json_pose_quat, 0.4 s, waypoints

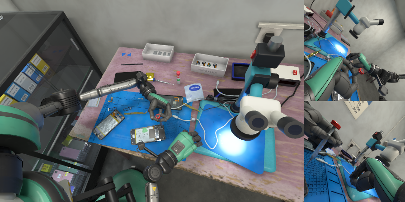R 514 85 48, 61 10 -79, 76 24 61, 0, tips 13 39 123, 21 48 125, 4 50 125, -12 51 122, -28 53 109. L 430 186 96, -58 -80 -14, -81 58 2, 0, tips 17 -37 106, 19 -53 108, 6 -46 62, -10 -43 56, -22 -42 51. Camera 362 -77 694, 13 52 -84, 88 -45 -15
{"right": {"position": [0.514, 0.085, 0.048], "rotation": [0.224, 0.571, 0.755, 0.234], "gripper": 0.000, "thumb": [0.013, 0.039, 0.123], "index": [0.021, 0.048, 0.125], "middle": [0.004, 0.050, 0.125], "ring": [-0.012, 0.051, 0.122], "little": [-0.028, 0.053, 0.109]}, "left": {"position": [0.430, 0.186, 0.096], "rotation": [0.585, 0.351, -0.669, 0.295], "gripper": 0.000, "thumb": [0.017, -0.037, 0.106], "index": [0.019, -0.053, 0.108], "middle": [0.006, -0.046, 0.062], "ring": [-0.010, -0.043, 0.056], "little": [-0.022, -0.042, 0.051]}}

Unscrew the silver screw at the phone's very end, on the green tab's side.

{"right": {"thumb": [0.015, 0.042, 0.123], "index": [0.022, 0.050, 0.125]}, "left": {"position": [0.428, 0.188, 0.095], "rotation": [0.621, 0.256, -0.711, 0.208], "gripper": 0.001, "thumb": [0.019, -0.051, 0.099], "index": [0.022, -0.038, 0.096], "middle": [0.006, -0.045, 0.063], "ring": [-0.011, -0.043, 0.056]}}
